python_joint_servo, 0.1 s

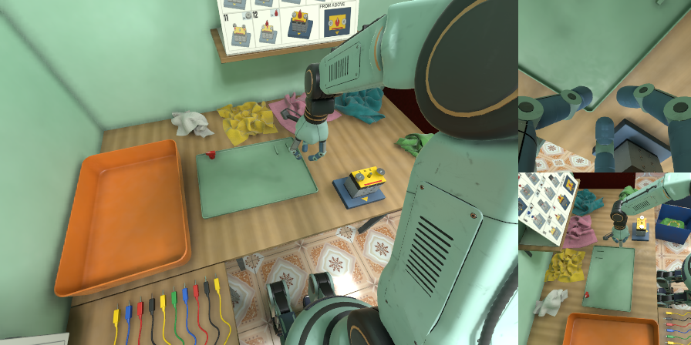R joints 3 13 106 0 50 74, 435 -24 122, -1 -1 -100, 22 -97 1, 26, tips 0 -21 147, 18 10 146, -18 11 147. Torso joints 196. Base. Camera 47 197 633, 55 -10 -83, -18 -98 0
arm.servo_j([0.048, 0.234, 1.855, -0.002, 0.875, 1.300])
arm.gripper.move(0.026)
arm.move_thumb(0.000, -0.021, 0.147)
arm.move_index(0.018, 0.010, 0.146)
arm.move_middle(-0.018, 0.011, 0.147)
torso.move(0.196)
base.move(0.000, 0.000, 0.000)

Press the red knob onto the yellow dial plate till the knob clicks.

arm.servo_j([-0.070, 0.305, 1.768, -0.019, 0.889, 1.274])
arm.gripper.move(0.027)
arm.move_index(0.019, 0.011, 0.146)
